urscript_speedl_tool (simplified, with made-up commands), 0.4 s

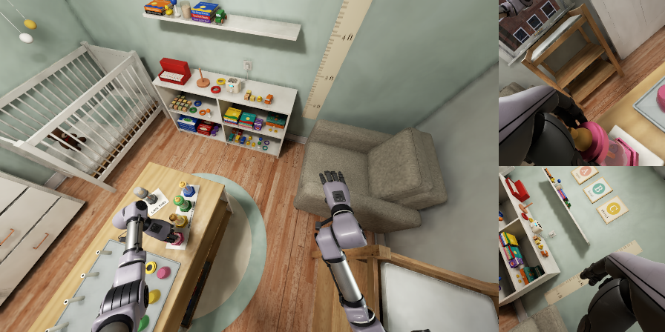R 316 637 248, 30 82 49, -19 -45 87, 96, tips 15 -12 123, 26 105 124, 5 106 125, -16 106 122, -40 102 103. L -398 880 97, 3 100 3, -93 1 37, 50, tips 15 -13 124, 23 -80 125, 5 -77 125, -11 -40 62, -27 -38 56. Base. Camera 1800, 0 87 49, 100 0 0

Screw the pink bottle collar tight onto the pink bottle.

right: speedl(in_tool([0.000, 0.000, 0.000, 0.00, 0.00, 0.00]), a=5)
right: rq_move(0)
right: set_thumb([0.000, 0.000, 0.000])
right: set_index([0.000, 0.000, 0.000])
right: set_middle([0.000, 0.000, 0.000])
right: set_ring([0.000, 0.000, 0.000])
right: set_little([0.000, 0.000, 0.000])
left: speedl(in_tool([-0.004, -0.003, 0.000, -0.02, 0.00, 0.45]), a=5)
left: rq_move(168)
left: set_thumb([0.007, -0.059, -0.012])
left: set_index([-0.002, 0.030, -0.003])
left: set_middle([0.000, 0.026, -0.007])
left: set_ring([0.000, -0.003, -0.006])
left: set_little([0.000, -0.002, -0.004])
set_base([0.000, 0.000, 0.000])
